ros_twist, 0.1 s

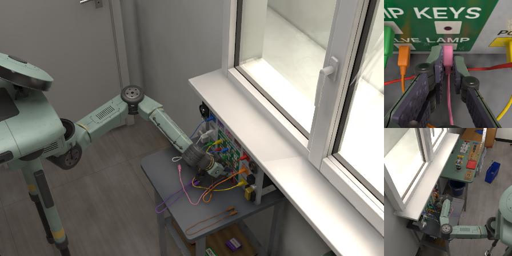R 803 -268 804, 65 -5 -76, -8 -100 0, 11. Base. Camera -63 -1390 2361, 39 63 -68, 84 -54 -1

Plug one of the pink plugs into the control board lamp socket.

twist: {linear: {x: -0.011, y: 0.000, z: 0.004}, angular: {x: 0.00, y: 0.00, z: 0.00}}
gripper: {position: 0.000}
cmd_vel: {linear: {x: 0.000, y: 0.000}, angular: {z: 0.00}}
